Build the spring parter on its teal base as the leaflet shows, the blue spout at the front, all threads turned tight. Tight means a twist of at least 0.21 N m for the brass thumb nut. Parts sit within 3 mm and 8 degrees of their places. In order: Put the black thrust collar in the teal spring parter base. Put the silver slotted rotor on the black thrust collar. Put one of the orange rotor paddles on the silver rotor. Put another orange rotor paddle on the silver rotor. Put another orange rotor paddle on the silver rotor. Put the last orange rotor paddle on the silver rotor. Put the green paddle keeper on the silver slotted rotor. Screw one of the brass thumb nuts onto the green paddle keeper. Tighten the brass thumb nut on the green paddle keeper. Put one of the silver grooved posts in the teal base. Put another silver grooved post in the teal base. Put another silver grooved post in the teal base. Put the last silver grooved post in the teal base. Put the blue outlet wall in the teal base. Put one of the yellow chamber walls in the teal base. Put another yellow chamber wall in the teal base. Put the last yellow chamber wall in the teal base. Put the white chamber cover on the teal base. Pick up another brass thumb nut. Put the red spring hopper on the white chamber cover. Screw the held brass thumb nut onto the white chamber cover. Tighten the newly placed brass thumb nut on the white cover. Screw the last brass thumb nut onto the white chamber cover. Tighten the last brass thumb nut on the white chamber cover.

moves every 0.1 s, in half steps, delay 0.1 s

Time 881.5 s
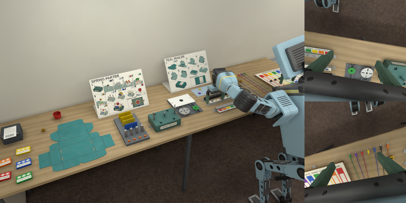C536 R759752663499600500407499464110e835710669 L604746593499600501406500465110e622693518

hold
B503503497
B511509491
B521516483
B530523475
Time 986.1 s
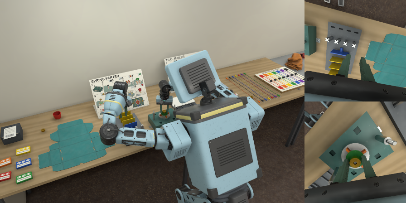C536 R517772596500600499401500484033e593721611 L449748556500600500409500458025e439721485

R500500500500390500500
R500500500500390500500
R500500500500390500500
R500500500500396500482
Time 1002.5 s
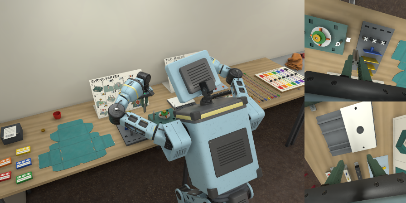C536 R573756660500600500460500591060e640715622 L487747586500600499409500458015e449713523

L582496563
L581498562
L581498562
L579504560
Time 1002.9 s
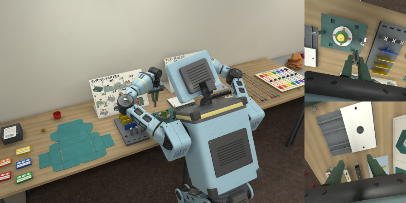C536 R573756660500600500460500591060e640716622 L505747600500600499409500458015e461710540

L578512558e565492561
L572532553
L561552546
L539572531
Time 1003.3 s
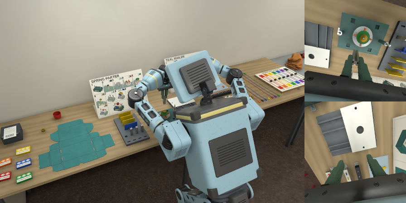C536 R573756660500600500460500591060e640716622 L521754612500600499409500458015e474712553

L519580515
L508566504
L502542499
L500518500
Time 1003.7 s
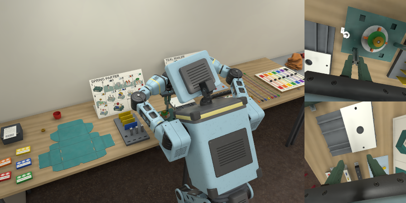C536 R573756660500600500460500591060e640716622 L524768614500600499409500458015e475719556

hold
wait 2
L500502500
L502506499500500497500
L502510499
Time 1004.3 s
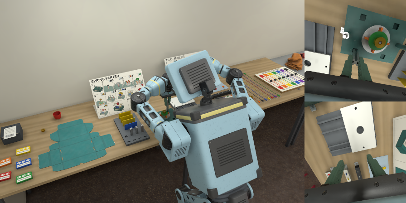C536 R573756660500600500460500591060e640716622 L524769614501600499409501458015e474720556

L500510500e497496500
L500512500e499500498
L500512500e501502502
L500508500e501502502
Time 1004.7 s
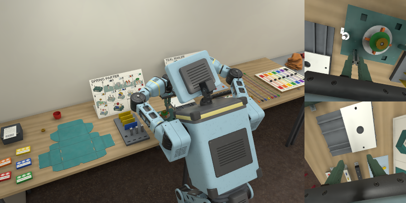C536 R573756660500600500460500591060e640715622 L524771614502600499409501458015e474721555

Le500500500
hold
hold
hold
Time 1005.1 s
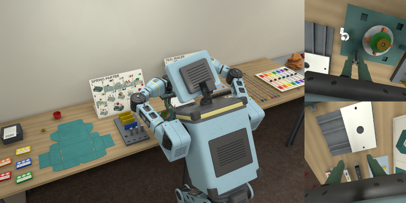C536 R573756660500600500460500591060e640716622 L524772614502600499409501458015e474721555

L500500500500500500510
hold
hold
hold
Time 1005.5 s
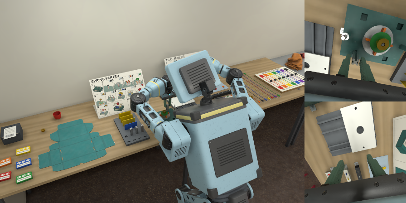C536 R573756660500600500460500591060e640716622 L524772614502600499409501458025e474721555

hold
hold
hold
hold
L500474500
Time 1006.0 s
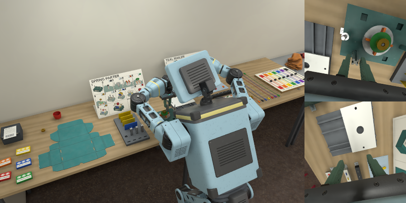C536 R573756660500600500460500591060e640716622 L524772614502600499409501458025e474721555

L496446498
L481428485
L461428469
L440448453
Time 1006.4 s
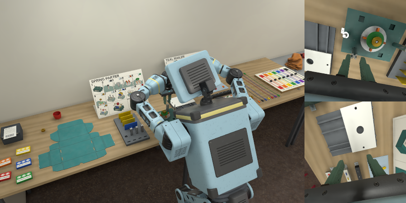C536 R573756660500600500460500591060e640716622 L521760612502600500409501458025e471715552

L423476440e434488437
L416498434
L417510435
L417516435498500501500
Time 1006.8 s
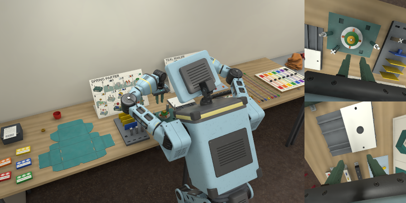C536 R573756660500600500460500591060e640715622 L502756597502600500409501458025e456715536

L420516436
L419516434e451516417
L419516434e456512410
L417518433
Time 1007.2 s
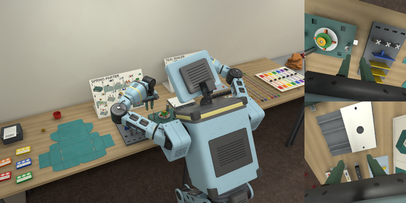C536 R573756660500600500460500591060e640716622 L486759584501600500409501458025e445719517

L419518434
R500500500 L420522436
L422528439
L433544446
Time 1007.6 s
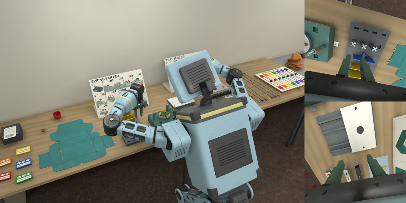C536 R573756660500600500460500591060e640716622 L466765567501600500409501458025e439724497

L447556458
L469554476
L492540493e498504484
L501520502
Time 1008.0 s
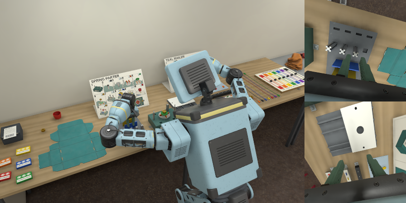C536 R573756660500600500460500591060e640716622 L459775561501600500409501458025e439728488

hold
L500500500
hold
L500502500
L500516500
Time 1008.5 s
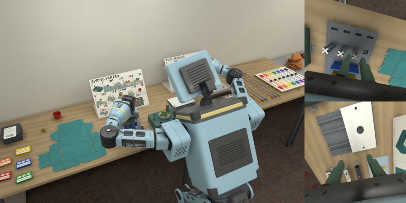C536 R573756660500600500460500591060e640716622 L459776561501600500409500458025e439728488

L502528499
L502530499501498502500
L500526500
L500514500
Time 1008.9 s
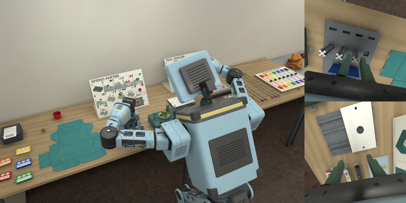C536 R573756660500600500460500591060e640716622 L459782561500600500409500458025e439730487

hold
hold
L500500500500500500481
hold
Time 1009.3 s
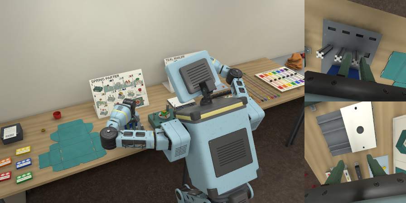C536 R573756660500600500460500591060e640716622 L459783561500600500409500457021e439730487

hold
hold
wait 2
L500474500
L501444502
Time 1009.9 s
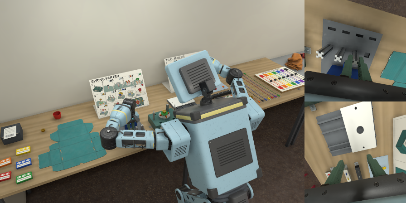C536 R573756660500600500460500591060e640716622 L459783561500600500409500457015e439730487

L508416504
L521404507
L542410515e506462541
L564424524
